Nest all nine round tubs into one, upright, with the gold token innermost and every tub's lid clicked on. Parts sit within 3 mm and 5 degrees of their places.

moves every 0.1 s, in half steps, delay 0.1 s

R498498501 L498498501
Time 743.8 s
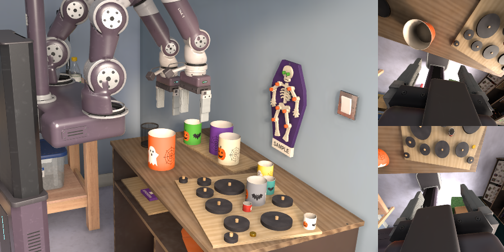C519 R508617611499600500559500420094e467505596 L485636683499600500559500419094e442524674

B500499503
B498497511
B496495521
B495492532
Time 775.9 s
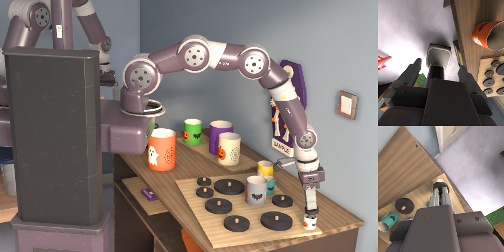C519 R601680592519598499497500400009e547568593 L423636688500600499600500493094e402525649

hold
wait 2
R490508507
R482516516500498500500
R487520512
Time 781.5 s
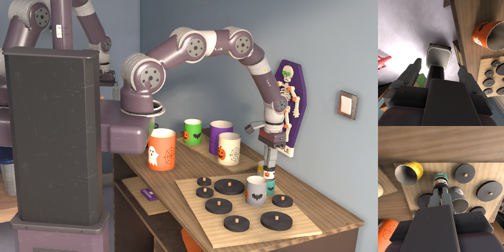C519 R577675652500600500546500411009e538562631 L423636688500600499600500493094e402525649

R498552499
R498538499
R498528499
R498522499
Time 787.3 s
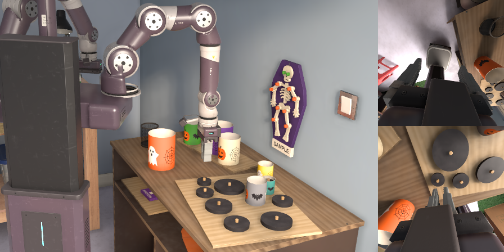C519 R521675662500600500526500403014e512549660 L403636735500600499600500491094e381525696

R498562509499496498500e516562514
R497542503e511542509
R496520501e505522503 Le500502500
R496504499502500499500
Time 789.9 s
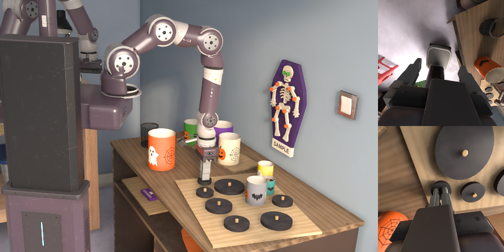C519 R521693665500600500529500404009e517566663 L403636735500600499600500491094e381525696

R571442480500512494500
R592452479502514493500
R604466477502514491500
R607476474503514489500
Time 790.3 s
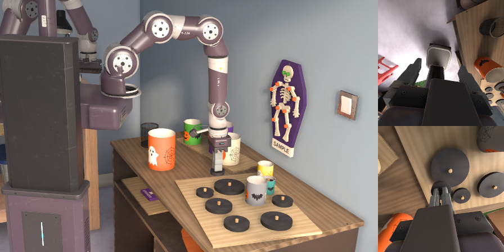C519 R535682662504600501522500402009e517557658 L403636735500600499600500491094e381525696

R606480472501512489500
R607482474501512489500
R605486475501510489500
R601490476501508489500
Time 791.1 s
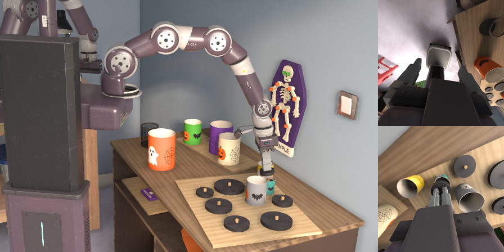C519 R576677653516599501508500400009e524565648 L403636735500600499600500491094e381525696

hold
hold
hold
hold
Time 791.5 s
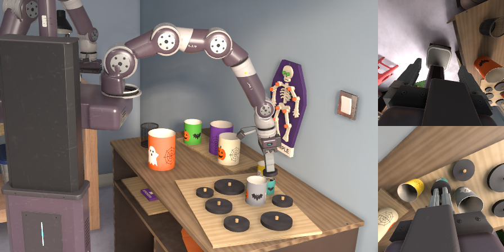C519 R578677652517598502507501400009e525566648 L403636735500600499600500491094e381525696

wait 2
R485504500
R475514499
R481518497
R493516498
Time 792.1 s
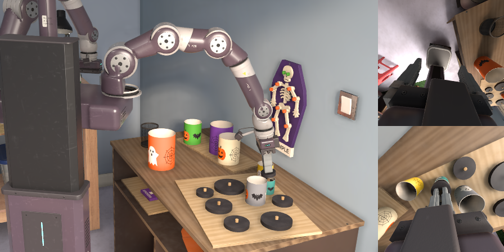C519 R575679652517598502507500400009e524566648 L403636735500600499600500491094e381525696

R504508499
R508502500
R510500499
R511498501499500498500
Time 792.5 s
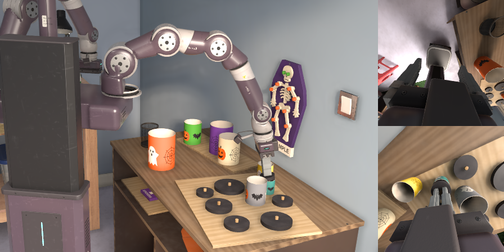C519 R576682652517599502507501400009e525568648 L403636735500600499600500491094e381525696

R508502500
R506508498500500500500
R504508499498500509500
R502504499499500519500
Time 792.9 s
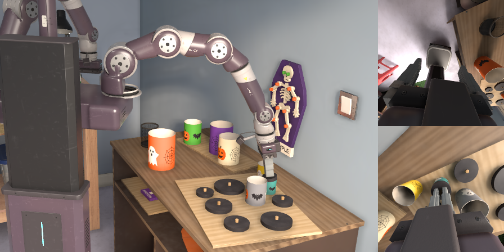C519 R578683652517598501507500400009e525571648 L403636735500600499600500491094e381525696

R502502499498500523500
R499500498498500521500
R498498499499500513500
hold
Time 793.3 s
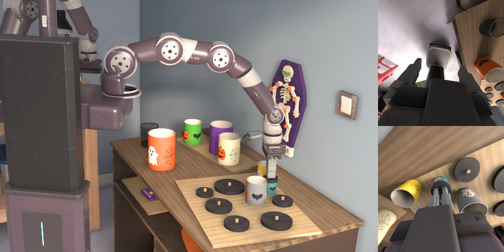C519 R579684652502600500507500400009e527578648 L403636735500600499600500491094e381525696

R498498499
R498498499500500500500
hold
hold
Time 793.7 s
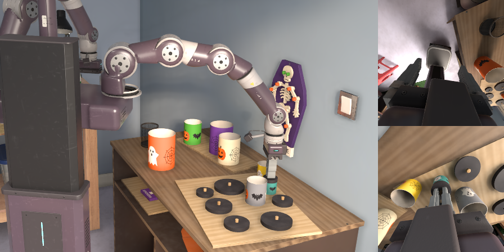C519 R579684652500600500507500400009e527579648 L403636735500600499600500491094e381525696

R499510498
R498520499
R498526499
R496532499
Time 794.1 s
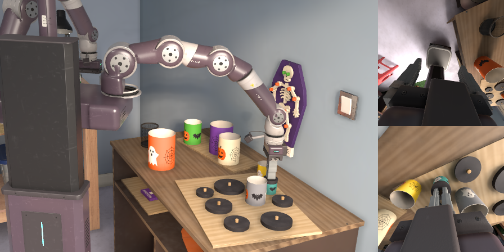C519 R579685652501600500507500400009e527581648 L403636735500600499600500491094e381525696

R496532499
hold
R496520499
R496502499
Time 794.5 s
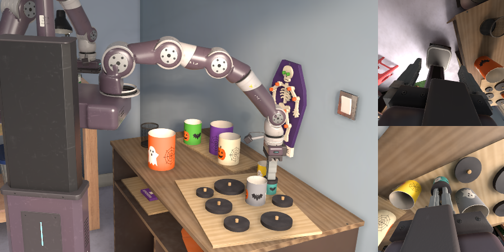C519 R579685652501600500507500400009e527583648 L402636735500600499600500491094e381525696

R496476499
R494444502
R487412512500496500500
R478404525500492500500
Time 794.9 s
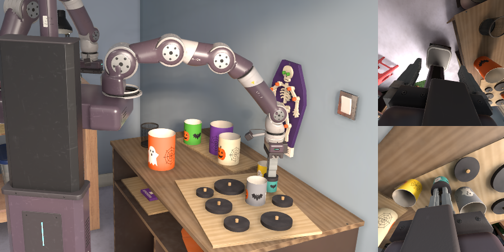C519 R579681653501600500507500400009e527576648 L404636735499600499600501491094e381525696

R474422547501488502500
R478450569501484502500
R494476583501482502500
R509492583500482500500
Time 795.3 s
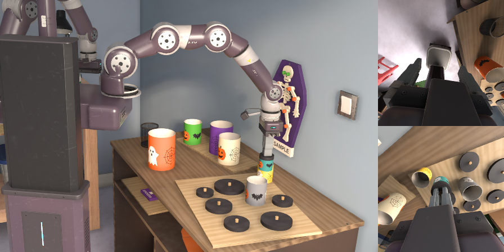C519 R575665662501600500516500401009e524561654 L403636735500600499600500491094e381525696

R514498565500488500500
R513498540502492499500
R505498517
hold
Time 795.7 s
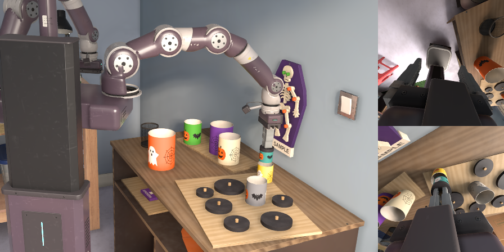C519 R577665676500600500525500403009e524565662 L403636735500600499600500491094e381525696

R498496499
hold
hold
hold
hold
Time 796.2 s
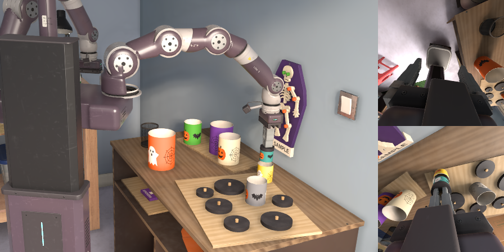C519 R578665677500600500525500403009e523566662 L403636735500600499600500491094e381525696

hold
hold
R497498497
hold
hold
R497496497
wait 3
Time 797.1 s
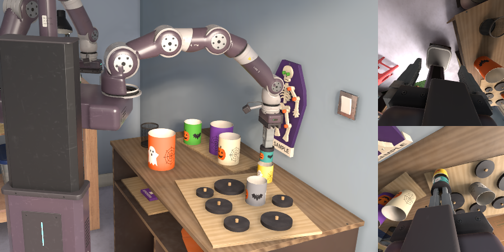C519 R578665676500600500525500403009e523565662 L403636735500600499600500491094e381525696

R499506498
R499518498
R498536499
R498552499
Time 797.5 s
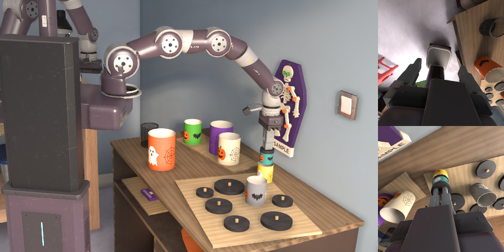C519 R578667676500600500525500403009e524567662 L403636735500600499600500491094e381525696

R498554499
R498548499
R498536499
R498528499
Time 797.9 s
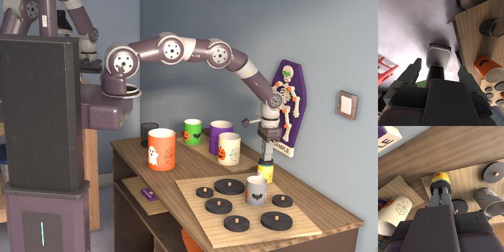C519 R578679676500600500525500403009e525577662 L403636735500600499600500491094e381525696

R498522499
R498518499
R499508498
R498502499
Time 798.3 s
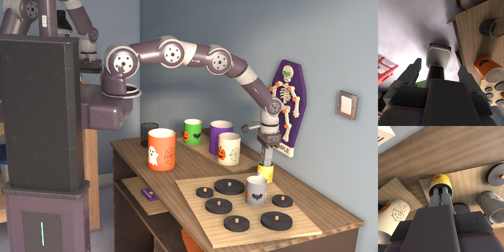C519 R578684676500600500525500403009e525582662 L403636735500600499600500491094e381525696

hold
hold
R498496499500500500510
R497496497500500500505
hold
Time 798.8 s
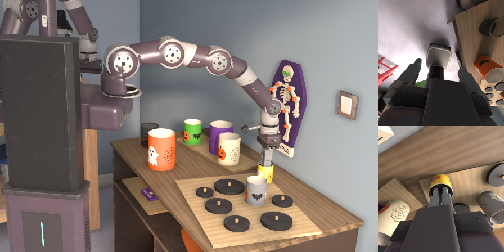C519 R578684677500600500525500403020e525583662 L403636735500600499600500491094e381525696

R498498499
R498496499
R498484499
R497472497
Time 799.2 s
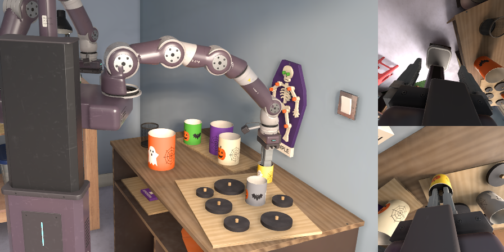C519 R578684676500600500525500403014e525583662 L403636735500600499600500491094e381525696

R488466493
R477466486500502500500
R455476473500504500500
R431488461500504500500
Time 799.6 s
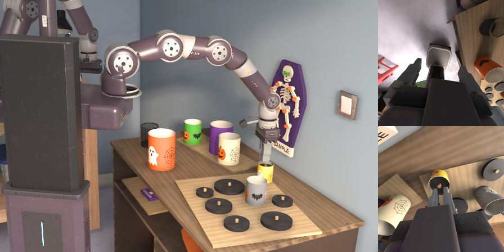C519 R575678675500600500525500403014e525575662 L403636735500600499600500491094e381525696

R416498451500506500500
R413504448500508500500
R410510446501508502500
R410512446499510502500
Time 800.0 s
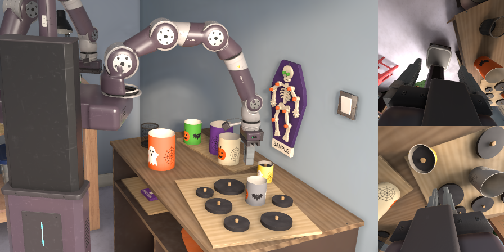C519 R557678665501600501520500402014e521562658 L403636735500600499600500491094e381525696

R410514446499510502500
R411514448500510500500
R411516448500512500500
R413518448498514501500
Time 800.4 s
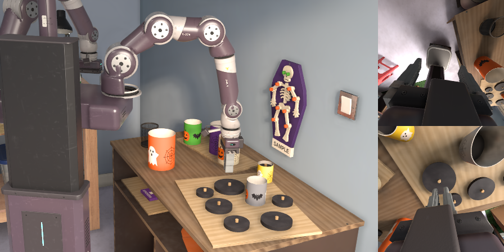C519 R539681654501600501513500401014e519557652 L403636735500600499600500491094e381525696

R418522450499514502500
R428526458501514502500
R450526470500510500500
R473522485500506500500e506522486
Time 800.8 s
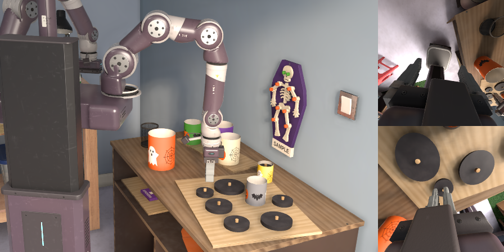C519 R523687644500600500502500400014e517559645 L403636735500600499600500491094e381525696

R488512493e507512494
R495502497e504504499
Re500500500
hold
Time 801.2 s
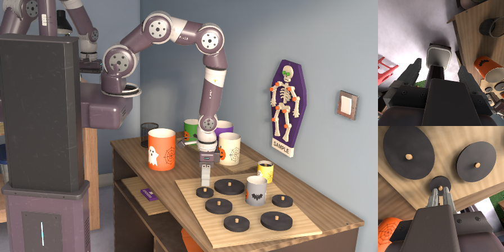C519 R521689643500600500501500400014e518562643 L403636735500600499600500491094e381525697

hold
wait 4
R498500501
hold
hold
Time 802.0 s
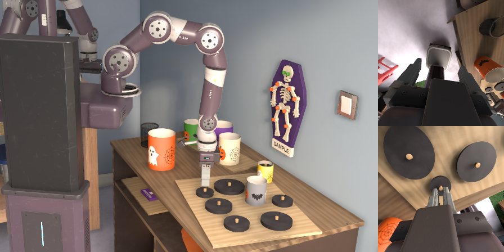C519 R521689643500600500501500400014e518562643 L403636735500600499600500491094e381525697

hold
R498512501500500500510
R499524502500498500500
R499528502
R498522501
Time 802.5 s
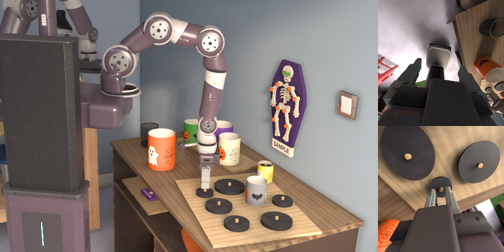C519 R521692644500600500501500400024e519565643 L403636735500600499600500491094e381525697

R498512499
hold
hold
R498498499500500500476
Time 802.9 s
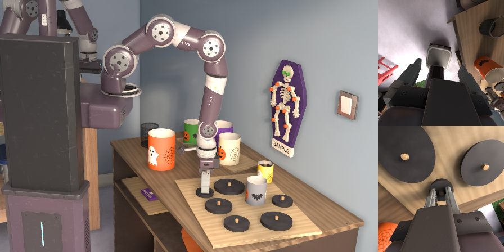C519 R521695644500600500502500400024e520568643 L403636735500600499600500491094e381525697

hold
hold
hold
R500496500
R502484499
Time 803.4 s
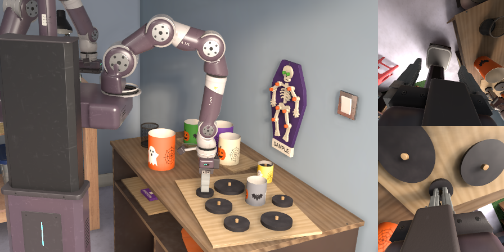C519 R520695644500600500502500400009e520568643 L403636735500600499600500491094e381525697

R507470504499498498500
R527454515501494498500
R551446527501490496500
R570448536501488496500
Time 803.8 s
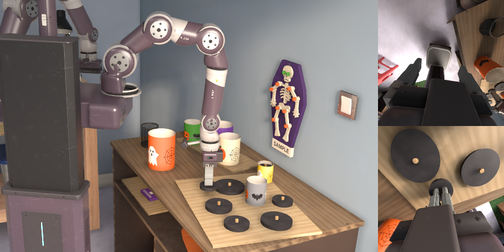C519 R525688646501600500505500400009e519562645 L403636735500600499600500491094e381525697

R583456543500488494500e492474529 Le500500500
R588464548500488494500
R591466549502488493500
R590470547502490493500
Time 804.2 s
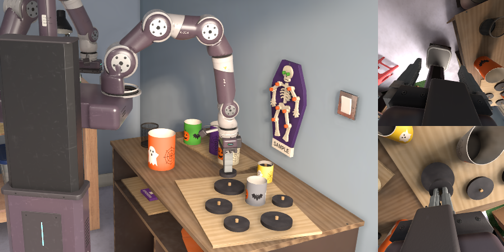C519 R543679655505600500514500401009e517556651 L403636735500600499600500491094e381525697

R590474547502492491500
R592474547502492491500
R592476547502492493500
R586482547502492493500
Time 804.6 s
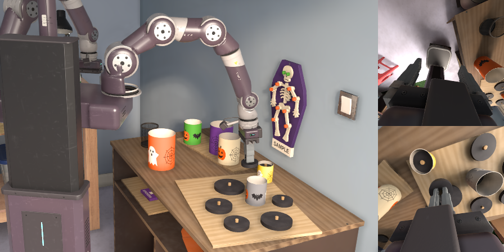C519 R563674666510599502520500402009e519558656 L403636735500600499600500491094e381525697

R580488542502494493500
R558498529502496493500
R533506516
R512506505
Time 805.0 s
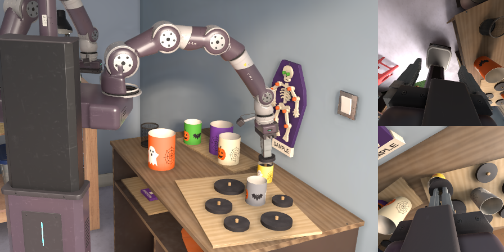C519 R578673674513599503524500403009e522565660 L403636735500600499600500491094e381525697

R502500499501500498500
hold
hold
hold
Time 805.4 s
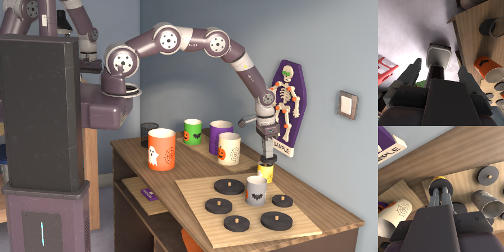C519 R579674674514599504524500403009e523567660 L403636735500600499600500491094e381525697

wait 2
R483506505500498500500
R470514511500496500500
R475518509
R490516503
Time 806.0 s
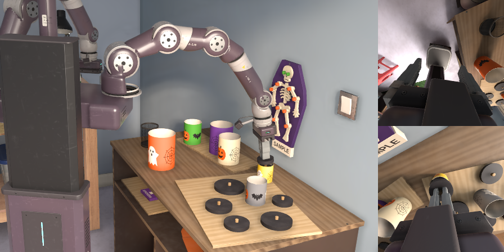C519 R575676676514599504525500403009e522567661 L403636735500600499600500491094e381525697

R504510501
R510502499
R511498501
R506498500
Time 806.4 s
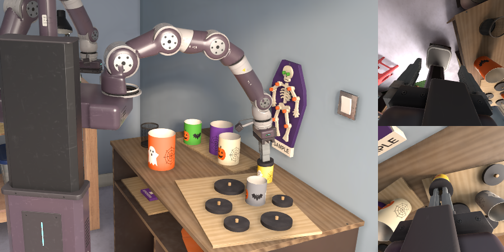C519 R577678676514599504525500403009e523570662 L403636735500600499600500491094e381525697

R504504501
R504508501501500502500
R504510501496500516500
R504504501493500527500
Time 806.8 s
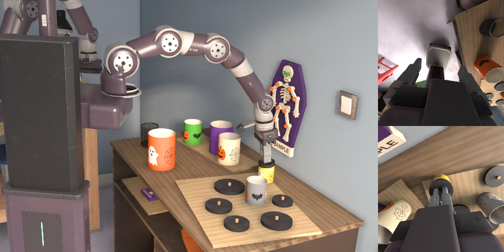C519 R578680677512599504525500403009e523573662 L403636735500600499600500491094e381525697

R499502498495500520500
R498498499498500507500
hold
hold
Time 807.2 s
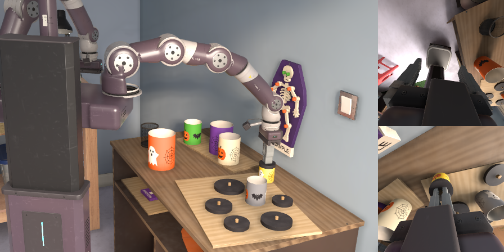C519 R579681677500600500525500403009e525581662 L403636735500600499600500491094e381525697

hold
hold
R499512498
R498522499
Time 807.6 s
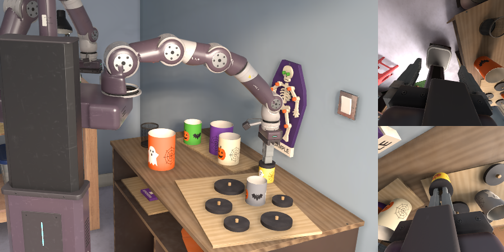C519 R579681677500600500525500403009e525581663 L403636735500600499600500491094e381525697

R495526497
R495534497
R495534497
hold
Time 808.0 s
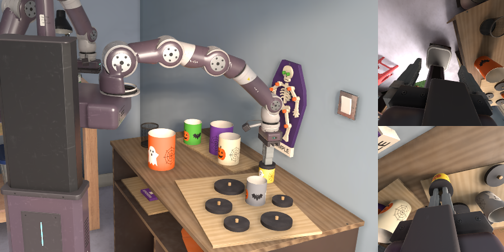C519 R579682677501600500525500403010e525584663 L402636735500600499600500491094e382525697

R495518497
R495500497
R494470493
R491436484501502502500
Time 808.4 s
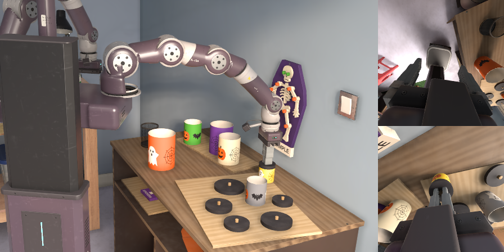C519 R579681677501600500525500403009e525583662 L403636735500600499600500491094e382525697

R483412461500508500500
R472410437500512500500
R468424415501516502500
R467442403501520502500
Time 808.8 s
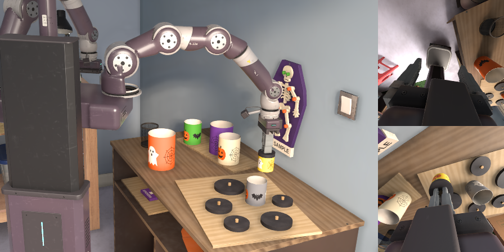C519 R575665668501600501519500402009e523565658 L403636735500600499600500491094e381525697

R465458396499522502500
R462466392498524501500
R462474394498524501500
R465482404498522501500
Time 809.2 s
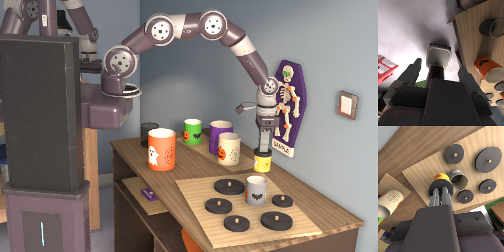C519 R568657646501600501503501400009e520551646 L403636735500600499600500491094e381525697

R473496426498518501500
R483508455500512500500
R490510480
hold
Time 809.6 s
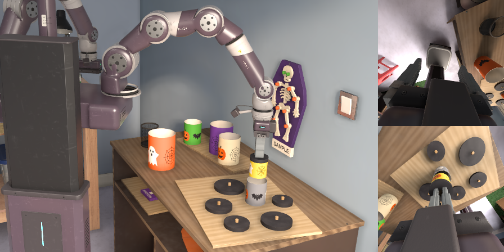C519 R564657634501600501492501400009e517548637 L403636735500600499600500491094e381525697

R498498499498500501500
hold
hold
hold
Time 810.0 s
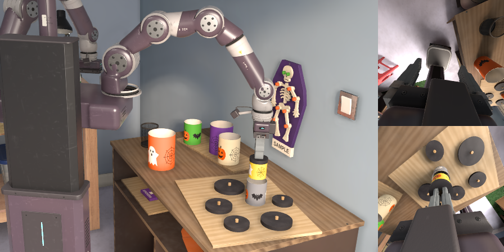C519 R564658633500600500492500400009e518548637 L403636735500600499600500491094e381525697

hold
R499506498
R499518498
R499540498
R498560501
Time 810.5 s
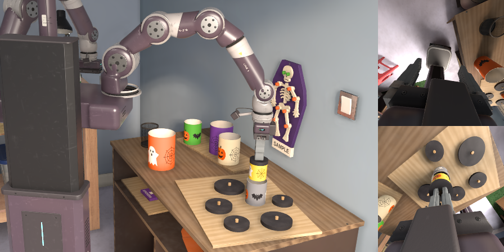C519 R564660633500600500492500400009e518550637 L403636735500600499600500491094e381525697

R498566501
R498562499
R498548499
R498534499
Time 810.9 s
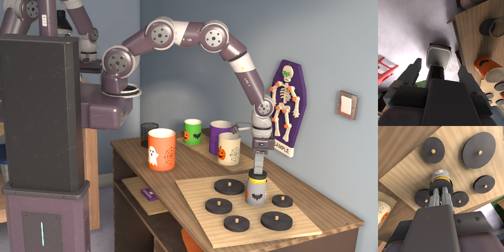C519 R564673633500600500492500400009e522560636 L403636735500600499600500491094e381525697

R498524499
R498522499
R498512501
hold
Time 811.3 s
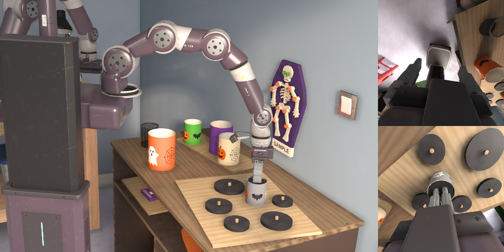C519 R564680633500600500492500400009e523566636 L403636735500600499600500491094e381525697

R498498499
hold
R498498499500500500514
hold
